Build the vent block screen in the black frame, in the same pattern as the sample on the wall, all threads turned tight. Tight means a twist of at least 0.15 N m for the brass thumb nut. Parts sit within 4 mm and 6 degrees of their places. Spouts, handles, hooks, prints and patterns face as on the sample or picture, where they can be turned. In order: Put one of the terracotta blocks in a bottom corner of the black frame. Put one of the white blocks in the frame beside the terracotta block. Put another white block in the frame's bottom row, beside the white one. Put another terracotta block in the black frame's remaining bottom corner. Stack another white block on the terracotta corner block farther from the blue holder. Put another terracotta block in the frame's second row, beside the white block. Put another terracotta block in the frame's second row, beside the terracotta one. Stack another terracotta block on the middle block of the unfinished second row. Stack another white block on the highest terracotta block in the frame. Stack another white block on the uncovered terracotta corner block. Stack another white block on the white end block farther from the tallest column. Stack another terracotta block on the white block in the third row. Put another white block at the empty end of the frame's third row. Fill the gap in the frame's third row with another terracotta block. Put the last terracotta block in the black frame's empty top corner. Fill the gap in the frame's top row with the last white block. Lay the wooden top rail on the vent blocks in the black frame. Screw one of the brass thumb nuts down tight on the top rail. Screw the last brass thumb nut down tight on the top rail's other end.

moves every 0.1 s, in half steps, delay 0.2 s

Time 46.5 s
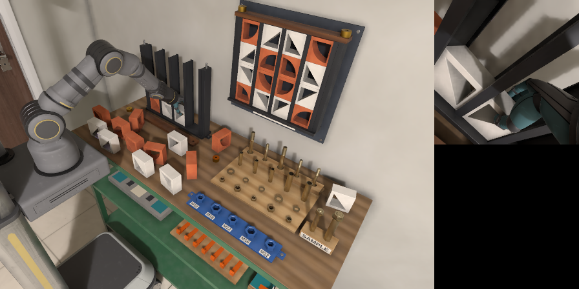C539 R465687533516598509563483576027t513520604i517559606m503559605e416592456

R498498498t500499500i500501500
Rt500498500i500501500m500502500
R500494500t500498500i500502500m500503500
R500476500t500494500i500507500m500506500
R498458498t500488500i500514499m500511500
R493450491t500483500i500516499m500515500
R484452480t500484500i500510500
R469468458t500492500m500506500
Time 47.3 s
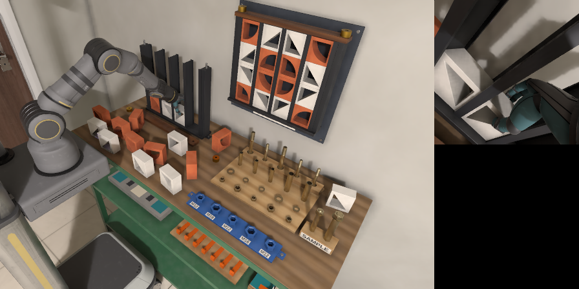C539 R465683533516598509563483576046t512511604i517570605m503568605e413589456

R454482437t500498500
R447492428t500501500
R449492431500502500500
R458484434500506500500
R473474432500512502500
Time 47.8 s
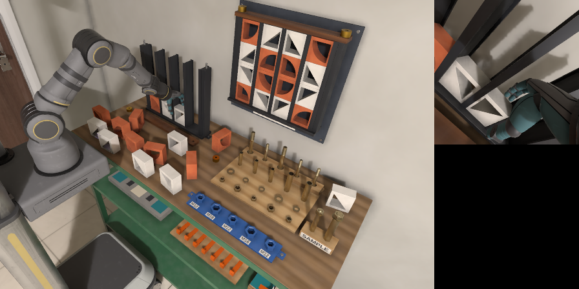C539 R457678523516598509563483576064t512501604i518577606m503577605e411580446

R493468414498522502500
R512466397497530504500
R530472379497540504500
R543478372497546504500e461468457
R553488372497548504500
